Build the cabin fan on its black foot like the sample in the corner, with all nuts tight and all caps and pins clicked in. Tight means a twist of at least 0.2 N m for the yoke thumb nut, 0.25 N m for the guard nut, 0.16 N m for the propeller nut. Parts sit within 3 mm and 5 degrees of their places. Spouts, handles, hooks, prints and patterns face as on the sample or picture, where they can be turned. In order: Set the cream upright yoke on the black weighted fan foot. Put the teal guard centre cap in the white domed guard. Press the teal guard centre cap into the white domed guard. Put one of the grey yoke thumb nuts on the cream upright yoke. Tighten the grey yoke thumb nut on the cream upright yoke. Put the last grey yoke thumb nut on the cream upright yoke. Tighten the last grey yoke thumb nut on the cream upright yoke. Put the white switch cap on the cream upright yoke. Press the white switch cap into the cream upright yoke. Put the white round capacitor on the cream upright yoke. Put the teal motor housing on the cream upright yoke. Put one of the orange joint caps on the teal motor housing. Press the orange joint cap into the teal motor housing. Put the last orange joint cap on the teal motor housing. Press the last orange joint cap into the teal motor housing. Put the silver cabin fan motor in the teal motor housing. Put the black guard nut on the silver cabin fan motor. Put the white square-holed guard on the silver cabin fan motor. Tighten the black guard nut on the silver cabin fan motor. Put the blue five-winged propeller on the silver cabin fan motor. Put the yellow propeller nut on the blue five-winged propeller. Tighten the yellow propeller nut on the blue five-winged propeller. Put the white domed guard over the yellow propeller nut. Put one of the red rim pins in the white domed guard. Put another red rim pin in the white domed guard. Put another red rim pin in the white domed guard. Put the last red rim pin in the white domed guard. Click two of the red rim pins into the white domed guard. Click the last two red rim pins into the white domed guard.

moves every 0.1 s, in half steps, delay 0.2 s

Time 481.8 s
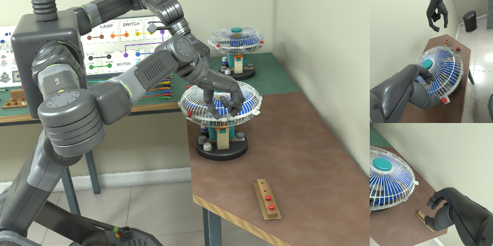C528 R522615470510599503597489523025t515527624i524567625m506566625r490540566l478539560e444577401 L501616546500600500427500569041t515481625i524426626m506425625r490460566l479461560e453563636

R574516424500522500500
R570522436498520499500
R562530450498518499500
R538544471498512499500
R516558490
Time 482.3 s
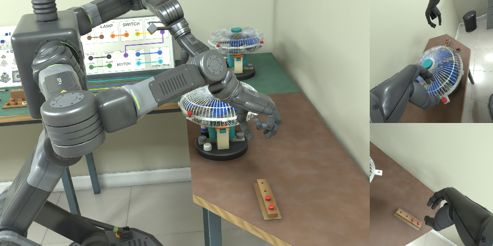C528 R540621451510600501599490505025t515527624i524567625m506566625r490540566l478539560e447577403 L501616546500600500427500569041t515481625i524426626m506425625r490460566l479461560e453563636

R503576499501502498500
R499590502501502498500e510504502
R496602503e519504507
R496606503e526504510
R497602501
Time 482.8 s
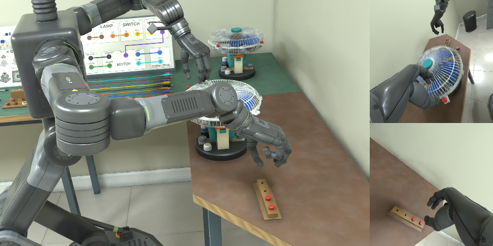C528 R543642449510599500599490502025t515527624i524567625m506566625r490540566l478539560e450578404 L501616546500600500427500569041t515481625i524426626m506425625r490460566l479461560e452563636

R499588502
R497566501
R497540501
R497514501
R497502501
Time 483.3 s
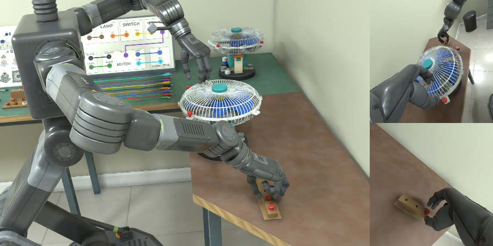C528 R543663449510599500599490502025t515527624i524567625m506566625r490540566l478539560e457580407 L502616546500600500427500569041t515481625i524426626m506425625r490460566l479461560e453564636

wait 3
Rt500502500i500498500m501497500
Rt500504500i500496500m501495500
Ri500496500m500495500
Rt500504500i500496500m500495500
Rt500503500i500496500m499500500
